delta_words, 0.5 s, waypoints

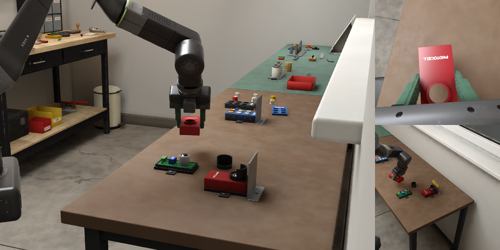R 14 394 1400, 3 89 45, 100 0 -6, 55. Base. Camera 1341, 0 27 96, 100 -1 0

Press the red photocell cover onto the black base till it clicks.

R left 17 up 4 near 52 ccw 35 close 11 B500500500
